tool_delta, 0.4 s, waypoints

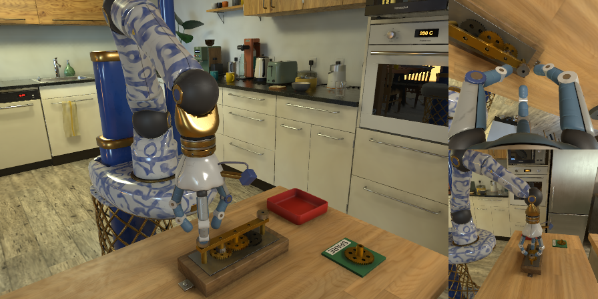R -48 329 538, 0 100 0, -79 0 -61, 42, tips 0 -29 146, 25 14 147, -25 14 147. Base. Camera 1288, -1 31 95, 100 2 0

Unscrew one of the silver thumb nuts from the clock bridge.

R501499525500501500497t500502500i499499500m501499500 B500500500
